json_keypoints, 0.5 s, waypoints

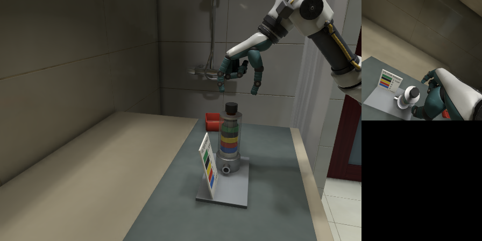R 563 -294 242, 5 13 -99, 94 -35 0, 42, tips 15 9 124, 16 87 125, 6 44 68, -10 40 61, -22 39 55. Base. Camera 718 346 410, -2 -93 -37, -100 2 -1
{"arm": {"points": [556.9, -310.1, 361.2, 533.8, -283.0, 242.4, 591.7, -304.8, 242.4], "thumb": [14.8, 8.8, 123.7], "index": [16.4, 87.4, 125.0], "middle": [6.4, 44.0, 68.5], "ring": [-10.0, 40.1, 60.6], "little": [-21.7, 39.5, 54.6]}, "base": [0.0, 0.0, 0.000]}

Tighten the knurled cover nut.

{"arm": {"points": [496.8, -324.2, 394.3, 476.6, -287.4, 278.1, 533.3, -304.9, 277.8], "thumb": [14.8, 9.5, 124.8], "index": [15.4, 84.4, 125.4], "middle": [6.4, 43.2, 74.1], "ring": [-10.0, 40.2, 65.0], "little": [-21.9, 39.8, 58.4]}}
